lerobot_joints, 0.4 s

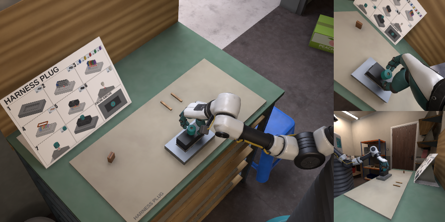R joints 31 -6 88 -24 -85 26, 577 -242 107, 0 0 -100, 87 -50 0, 38, tips 15 20 124, 24 73 125, 7 73 125, -10 41 64, -21 38 57. Torso joints 398. Base. Camera 607 535 1247, 5 -59 -80, -100 -9 1
{"j1.pos": 30.8, "j2.pos": -6.1, "j3.pos": 87.7, "j4.pos": -23.9, "j5.pos": -84.7, "j6.pos": 26.3, "grip.pos": 39, "thumb_x.pos": 14.7, "thumb_y.pos": 20.4, "thumb_z.pos": 124.2, "index_x.pos": 23.9, "index_y.pos": 72.9, "index_z.pos": 125.2, "middle_x.pos": 6.6, "middle_y.pos": 73.1, "middle_z.pos": 125.1, "ring_x.pos": -10.1, "ring_y.pos": 41.3, "ring_z.pos": 63.5, "little_x.pos": -21.1, "little_y.pos": 38.1, "little_z.pos": 57.3, "t1.pos": 398.1, "forward.pos": 0.0, "left.pos": 0.0, "turn_left.pos": 0.0}

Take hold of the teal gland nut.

{"j1.pos": 31.5, "j2.pos": 7.9, "j3.pos": 92.1, "j4.pos": 19.4, "j5.pos": -87.5, "j6.pos": -16.0, "grip.pos": 40, "thumb_x.pos": 14.2, "thumb_y.pos": 19.8, "thumb_z.pos": 124.6, "index_x.pos": 23.9, "index_y.pos": 72.6, "index_z.pos": 125.1, "middle_x.pos": 6.6, "middle_y.pos": 73.2, "middle_z.pos": 125.1, "ring_x.pos": -10.1, "ring_y.pos": 41.2, "ring_z.pos": 64.7, "little_x.pos": -21.1, "little_y.pos": 38.8, "little_z.pos": 58.7, "t1.pos": 398.1, "forward.pos": 0.0, "left.pos": 0.0, "turn_left.pos": 0.0}
